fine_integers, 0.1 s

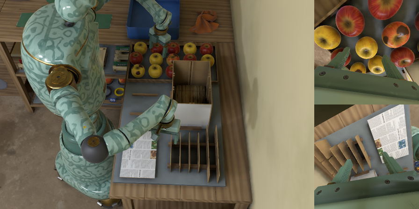R 449 -318 203, -1 1 -100, -99 17 1, 78. L 387 288 107, -13 -8 -99, 74 -67 -4, 84. Base. Camera 483 -1120 1454, -5 61 -79, 100 5 -2
44890,-31821,20300,-20266,24001,158,7808,38678,28802,10706,28443,12739,-2299,8400,0,0,0

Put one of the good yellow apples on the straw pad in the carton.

44904,-31797,20306,-20266,24001,158,7808,38268,28431,8063,28435,12736,-2288,8400,2,-1,1
